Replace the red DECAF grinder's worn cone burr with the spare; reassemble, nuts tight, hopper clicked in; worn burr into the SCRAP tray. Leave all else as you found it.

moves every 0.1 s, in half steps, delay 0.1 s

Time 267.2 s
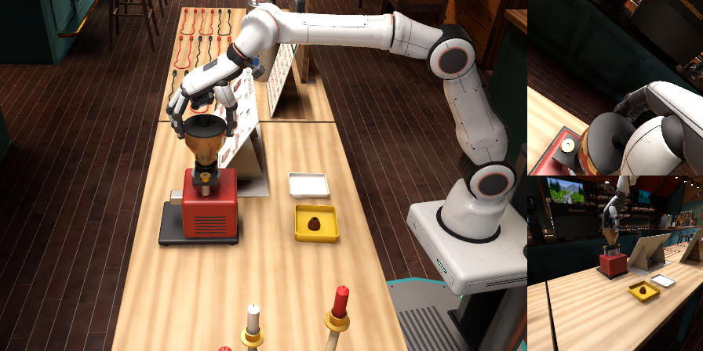C536 R469665527500600500400500495094t521509677i534624678m509624678r485560579l469559572e605607527

R503508499
R503506499
R502504501
R502506501
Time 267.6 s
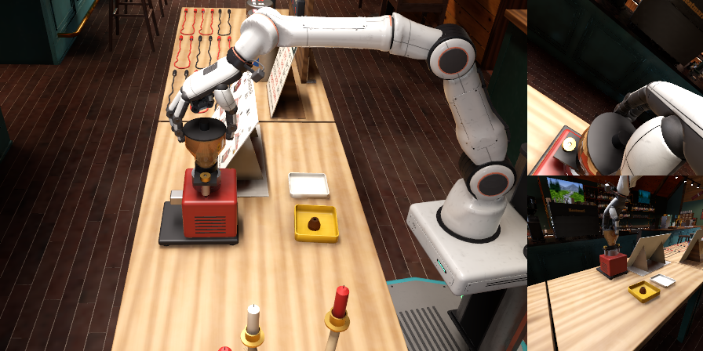C536 R469667527500600500400500495094t521509677i534624678m509624678r485560579l469559572e605607527

R502508501
R503506499
hold
hold
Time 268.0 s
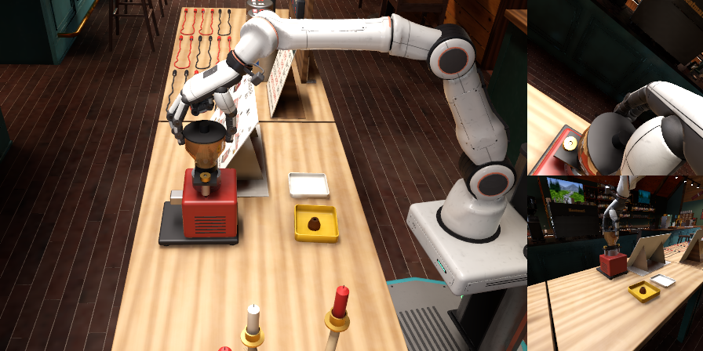C536 R469669527500600500400500495094t521509677i534624678m509624678r485560579l469559572e605607527

R503504499t504544494i498477499m499479497r500501500
R502508501t504547493i497476499m499478497
R503512499
R503518499i498476498
R502522501
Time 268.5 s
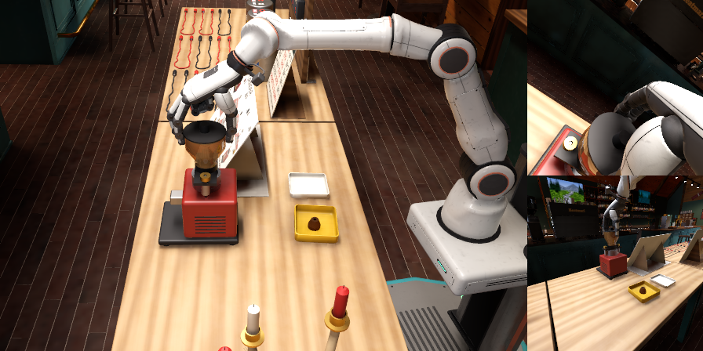C536 R469669527500600500400500495093t521510677i533624678m508624678r486561579l469559572e606607527

R502524501
R502526501t503547492m500478496
R500528500
hold
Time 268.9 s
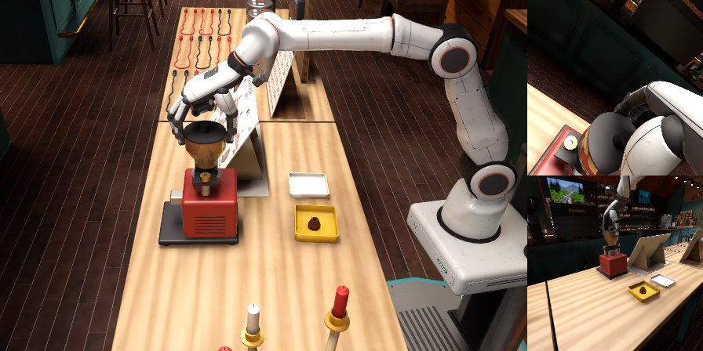C536 R469670528499600500400499495093t521510677i534624678m508624678r486561579l469559572e606606527

hold
hold
R503512499
R503502499t502536497i499482500m500483498
R503500499t501512500i500494500m500494500
